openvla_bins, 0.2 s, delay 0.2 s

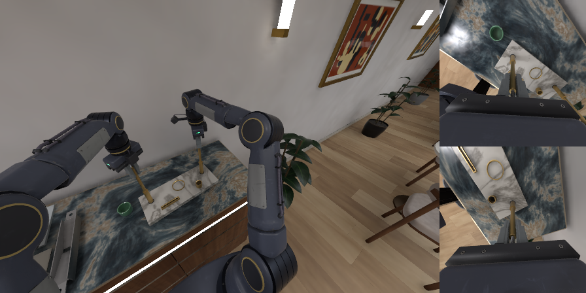R -102 -11 710, 0 76 65, -26 -63 74, 12. L -332 104 573, 0 76 65, 37 -60 71, 12. Base. Camera 687, 0 -76 -65

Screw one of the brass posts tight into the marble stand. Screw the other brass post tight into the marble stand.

128 128 128 128 176 169 15 127 128 128 127 177 168 15 128 128 128
